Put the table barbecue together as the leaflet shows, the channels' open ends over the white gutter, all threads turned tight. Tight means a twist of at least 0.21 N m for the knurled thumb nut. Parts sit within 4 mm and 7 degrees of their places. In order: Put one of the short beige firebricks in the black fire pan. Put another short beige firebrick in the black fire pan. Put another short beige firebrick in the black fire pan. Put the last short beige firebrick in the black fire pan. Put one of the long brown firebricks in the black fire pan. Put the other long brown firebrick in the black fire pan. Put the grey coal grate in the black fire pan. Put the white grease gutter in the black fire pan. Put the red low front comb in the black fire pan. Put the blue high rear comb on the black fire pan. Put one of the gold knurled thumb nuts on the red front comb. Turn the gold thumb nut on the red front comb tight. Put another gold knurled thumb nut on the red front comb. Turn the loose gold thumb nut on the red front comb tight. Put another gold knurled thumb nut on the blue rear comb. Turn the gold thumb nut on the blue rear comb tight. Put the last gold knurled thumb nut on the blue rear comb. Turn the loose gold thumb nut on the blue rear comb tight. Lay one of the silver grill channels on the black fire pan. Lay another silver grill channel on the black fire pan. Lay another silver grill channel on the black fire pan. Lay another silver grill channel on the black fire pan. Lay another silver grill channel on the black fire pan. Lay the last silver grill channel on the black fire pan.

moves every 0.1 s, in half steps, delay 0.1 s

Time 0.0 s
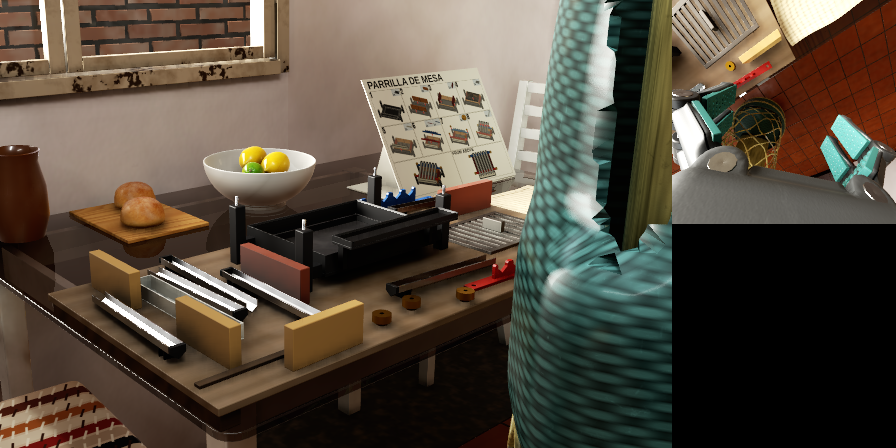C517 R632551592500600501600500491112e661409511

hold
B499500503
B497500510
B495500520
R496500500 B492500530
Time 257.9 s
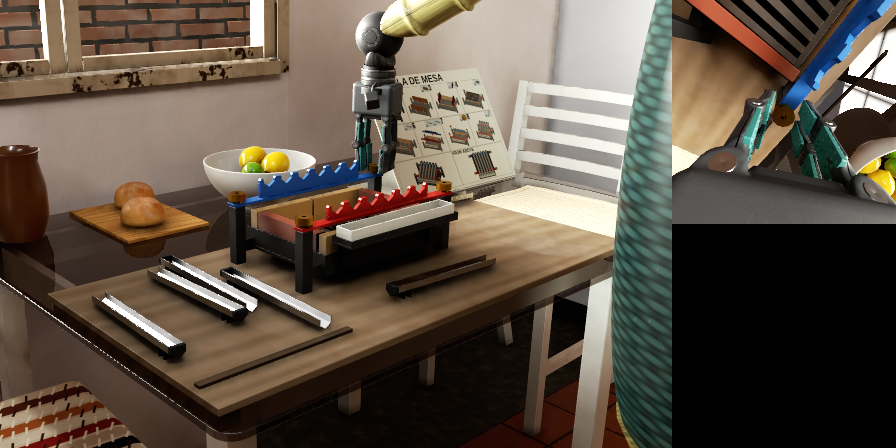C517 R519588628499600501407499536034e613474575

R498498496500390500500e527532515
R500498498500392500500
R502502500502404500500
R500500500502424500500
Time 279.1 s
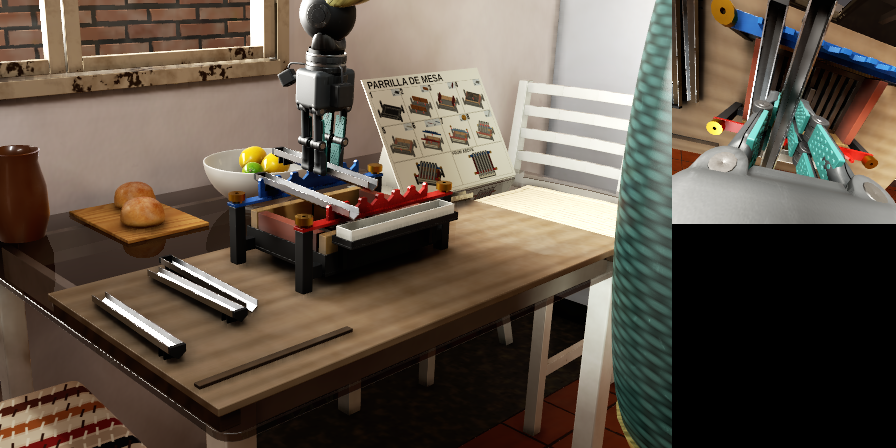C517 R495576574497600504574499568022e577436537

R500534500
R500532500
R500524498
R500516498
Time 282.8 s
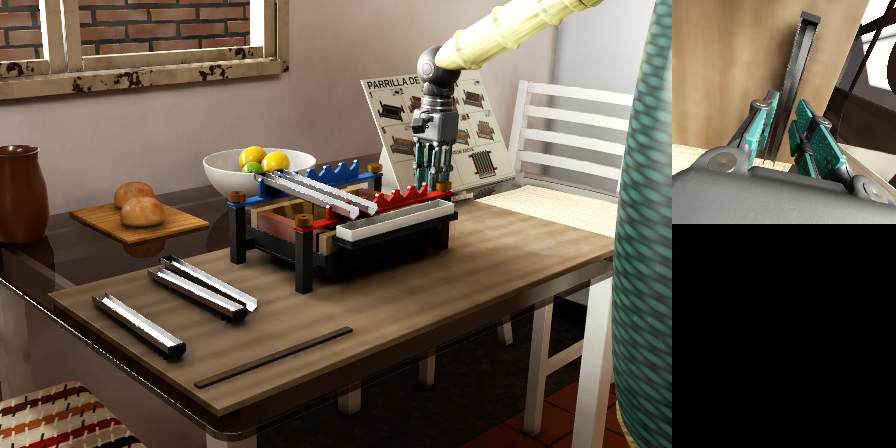C517 R550605658499600499436500577026e626491582

R500500498500500500500
hold
hold
hold
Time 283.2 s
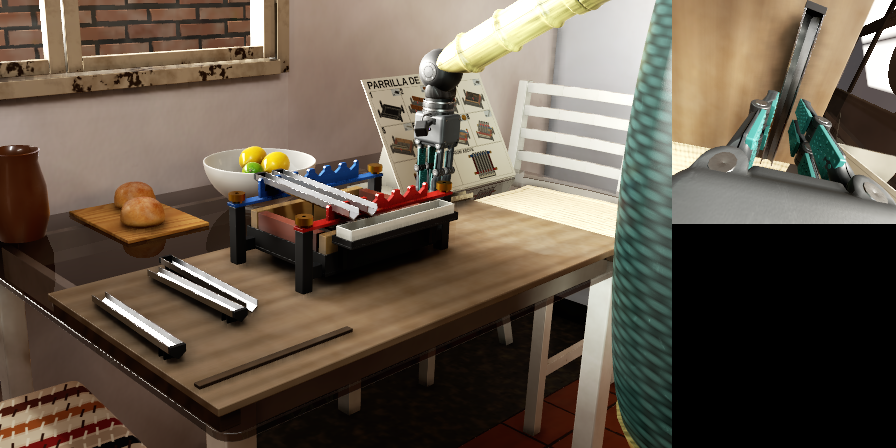C517 R551606659498600499435499576026e626492583

hold
R498496498
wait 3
R498510498500500500508
R498522498
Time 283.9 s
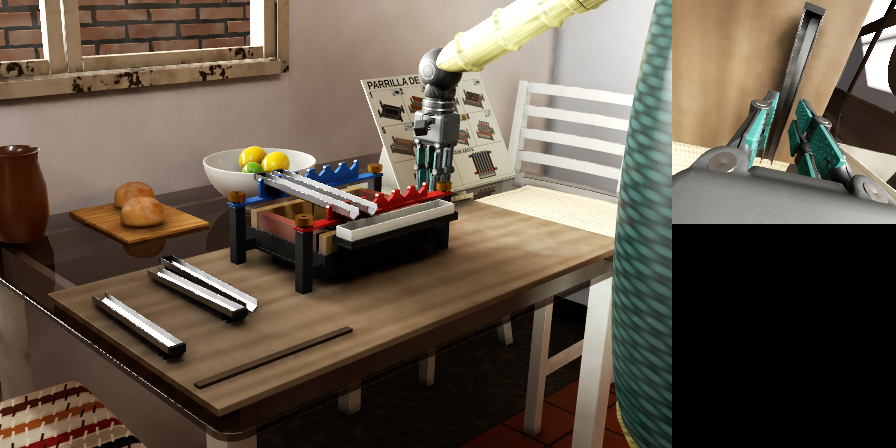C517 R551606659498600500435499576026e626492583

R500526500
R500524500
R500518498
R498510498
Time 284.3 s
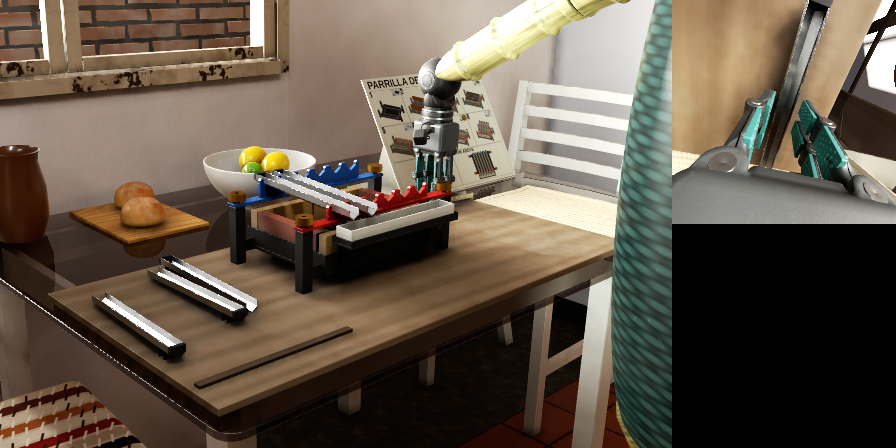C517 R551612659499600499435500576034e624495583

R498504498
R500500498
hold
hold
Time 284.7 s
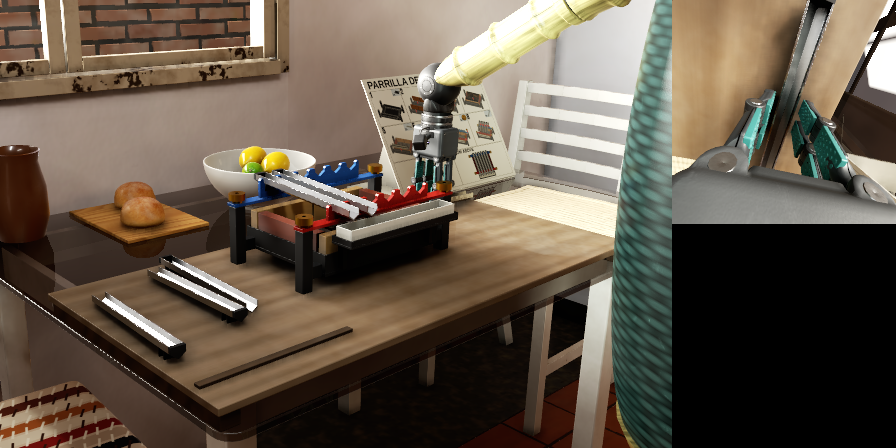C517 R551613659498600499435499576034e624495583

R500498498500500500466
hold
hold
hold
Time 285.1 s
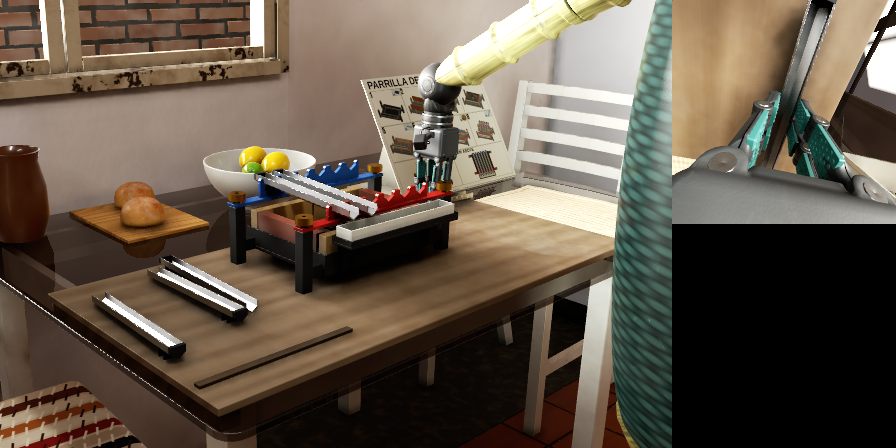C517 R551613659498600499434499576022e624495583

R498494500
R498470500
R498442498
R496424490502504500500
R493418484500508500500e519456489
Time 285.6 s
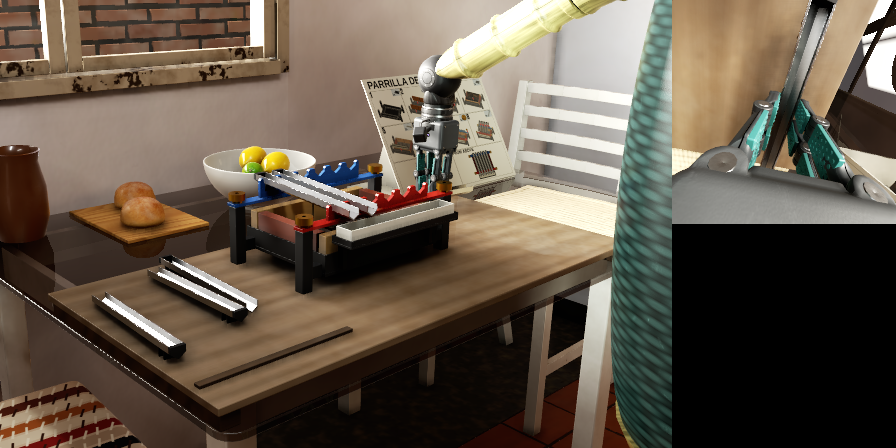C517 R550605659498600500435499576022e626489582

R489412481500510500500e519452487
R487404481498510500500e515450485
R487400479498510498500e511448483
R485404475500512498500
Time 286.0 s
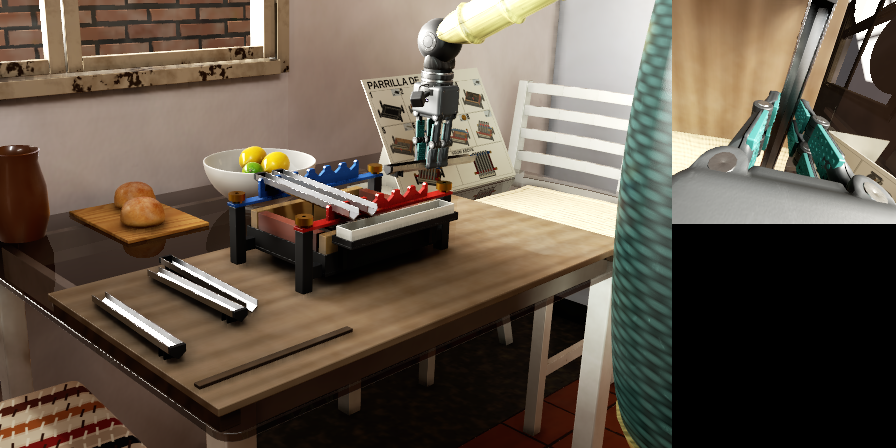C517 R549589656498600500440499580022e630481580

R470432453500524500500
R457464430498538500500
R450480419498546500500
R446482417498546502500e477452475
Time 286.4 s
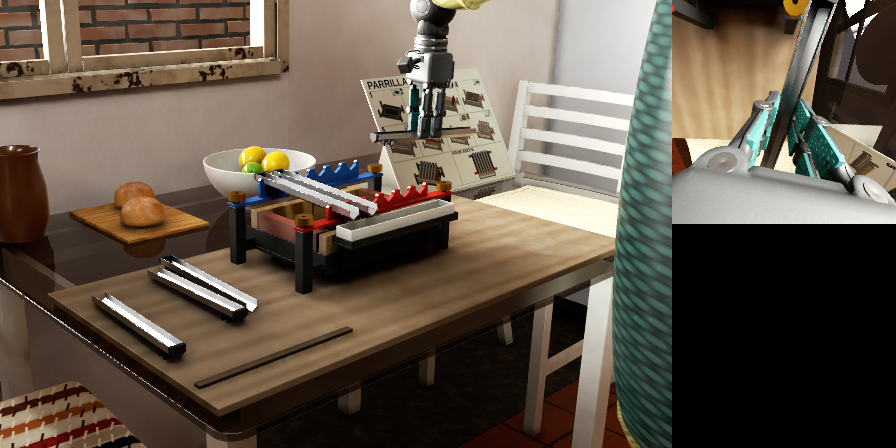C517 R541574644498600501460499591022e628466574

R448486413500546502500e471454475
R448494413500548500500e463454472
R446498415498548500500
R446500415498546502500
